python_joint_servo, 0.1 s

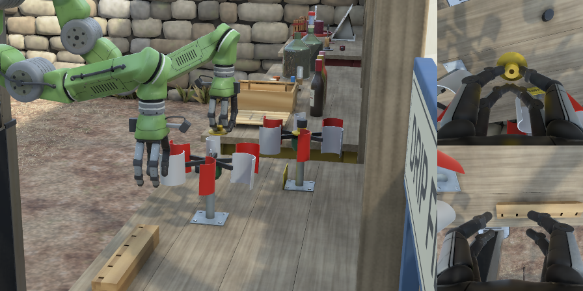R joints 6 -28 83 51 131 133 -146, 463 -235 190, 0 0 -100, 2 -100 0, 60, tips 18 -38 147, 18 38 147, -18 38 147, -18 -38 147. L joints 6 15 21 83 105 165 -4, 536 242 194, 0 0 -100, 24 97 0, 19, tips 19 20 147, 18 -15 147, -18 -5 147, -18 5 147. Torso joints 826. Base. Camera 929 -1780 718, -19 94 -27, 98 20 1
right.servo_j([0.098, -0.496, 1.450, 0.885, 2.283, 2.323, -2.542])
right.gripper.move(0.060)
right.move_thumb(0.018, -0.038, 0.147)
right.move_index(0.018, 0.038, 0.147)
right.move_middle(-0.018, 0.038, 0.147)
right.move_ring(-0.018, -0.038, 0.147)
left.servo_j([0.098, 0.257, 0.358, 1.454, 1.837, 2.871, -0.071])
left.gripper.move(0.019)
left.move_thumb(0.019, 0.020, 0.147)
left.move_index(0.018, -0.015, 0.147)
left.move_middle(-0.018, -0.005, 0.147)
left.move_ring(-0.018, 0.005, 0.147)
torso.move(0.826)
base.move(0.000, 0.000, 0.000)

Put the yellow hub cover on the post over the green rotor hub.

right.servo_j([0.098, -0.497, 1.451, 0.886, 2.284, 2.322, -2.542])
left.servo_j([0.045, 0.132, 0.709, 1.225, 1.828, 2.889, 0.065])
left.gripper.move(0.005)
left.move_thumb(0.019, 0.002, 0.139)
left.move_index(0.018, 0.011, 0.134)
left.move_middle(-0.018, 0.020, 0.132)
left.move_ring(-0.018, -0.021, 0.132)
